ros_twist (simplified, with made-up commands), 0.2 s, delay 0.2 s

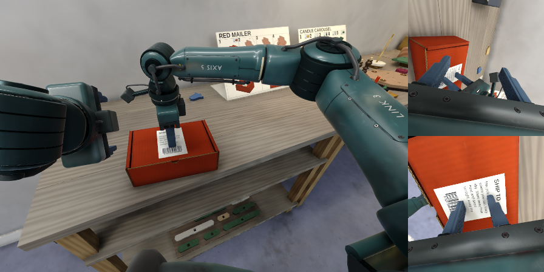R 499 -37 88, 4 1 -100, 100 -2 4, 40. L 435 88 204, 82 -3 -57, 57 -2 82, 89. Base. Camera 111 -23 409, 74 -21 -64, -28 -96 0

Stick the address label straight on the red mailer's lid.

right_twist: {linear: {x: 0.005, y: -0.001, z: 0.058}, angular: {x: 0.01, y: 0.02, z: 0.00}}
right_gripper: {position: 0.080}
left_twist: {linear: {x: 0.005, y: 0.016, z: 0.016}, angular: {x: 0.00, y: 0.00, z: 0.00}}
left_gripper: {position: 0.110}
cmd_vel: {linear: {x: 0.000, y: 0.000}, angular: {z: 0.00}}
